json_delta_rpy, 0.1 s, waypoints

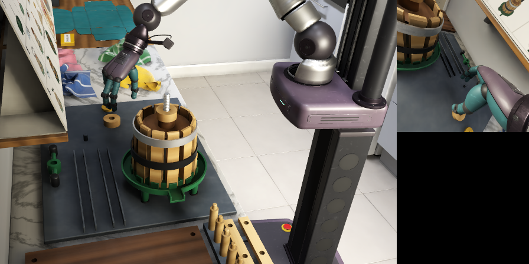R 595 21 136, 0 0 -100, 70 71 0, 70, tips 15 4 124, 24 90 125, 7 90 125, -9 41 66, -21 39 60. Base. Camera 597 1187 791, -16 -83 -54, -99 14 7

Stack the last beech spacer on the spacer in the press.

{"arm": {"position": {"x": 28.0, "y": -61.1, "z": -60.6}, "rotation": {"roll": -0.6, "pitch": 0.0, "yaw": 1.2}, "grip": 0.74, "thumb": {"thumb_x": 0.1, "thumb_y": -0.1, "thumb_z": 0.1}, "middle": {"middle_x": 0.0, "middle_y": 0.2, "middle_z": -0.1}, "ring": {"ring_x": 0.0, "ring_y": 0.1, "ring_z": -0.4}, "little": {"little_x": 0.3, "little_y": 0.3, "little_z": 0.1}}, "base": {"forward": -0.3, "left": 0.5, "turn_left": 0.0}}
